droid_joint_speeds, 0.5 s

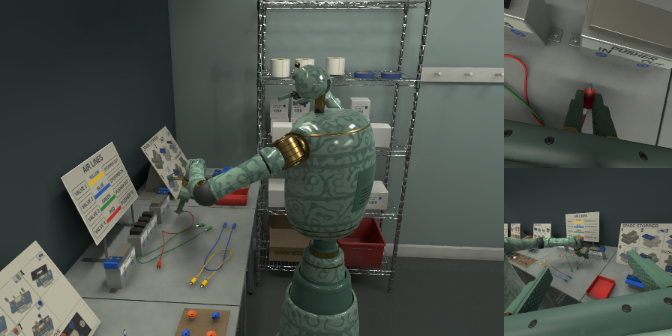R joints 18 66 29 115 -71 86 -60, 383 -312 457, 37 91 -17, 93 -37 1, 110. L joints 59 45 -64 96 75 -103 -70, 547 297 58, 33 20 -92, 53 -85 1, 13. Torso joints 362. Base. Camera -652 1444 834, 55 -77 -34, -81 -58 0

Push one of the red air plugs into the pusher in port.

[0.00, 0.00, 0.00, 0.00, 0.00, 0.00, 0.00, 0.00, -0.01, -0.07, -0.01, -0.15, -0.06, 0.10, -0.14, 1.00, 0.000, 0.000, 0.000, 0.000]
